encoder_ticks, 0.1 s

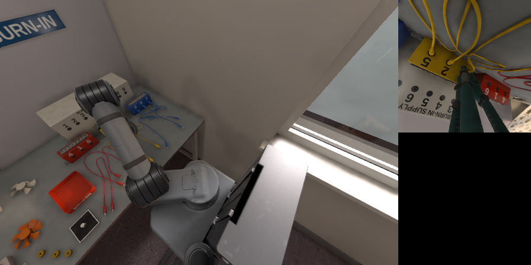R joints -40 61 47 127 139 57 -87, 695 17 50, 81 6 -59, -58 21 -78, 21. Torso joints 703. Base. Camera -18 110 727, 33 -47 -82, -82 -58 0
1588,2737,2582,3492,3626,2694,1057,21,703,0,0,2048

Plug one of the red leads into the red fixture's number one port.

1588,2758,2542,3539,3580,2704,1055,24,703,0,0,2048
